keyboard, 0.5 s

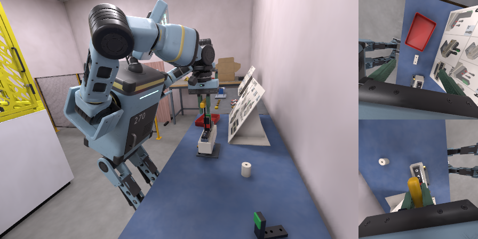R 83 208 625, 0 100 0, -94 0 34, 17. L 138 159 949, 0 100 -1, 95 0 -32, 110. Base. Camera 430, -4 35 94, 99 10 0

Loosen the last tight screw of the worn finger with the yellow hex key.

R> a1 f5 e1 x17
